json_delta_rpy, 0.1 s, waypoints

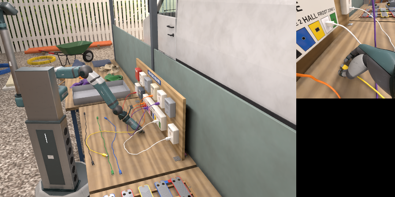R -66 -716 22, 45 -53 -72, -87 -46 -21, 18, tips 15 25 124, 15 73 126, 7 44 73. Base. Camera -1619 -940 964, 91 10 -40, 9 -100 -4

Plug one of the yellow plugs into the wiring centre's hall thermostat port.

{"arm": {"position": {"x": 3.2, "y": 19.9, "z": 32.0}, "grip": 0.18, "thumb": {"thumb_x": -0.2, "thumb_y": -0.8, "thumb_z": 0.1}, "index": {"index_x": 0.5, "index_y": -3.6, "index_z": 0.0}, "middle": {"middle_x": 0.0, "middle_y": 0.2, "middle_z": -0.3}}, "base": {"forward": 0.1, "left": 0.0, "turn_left": 0.1}}
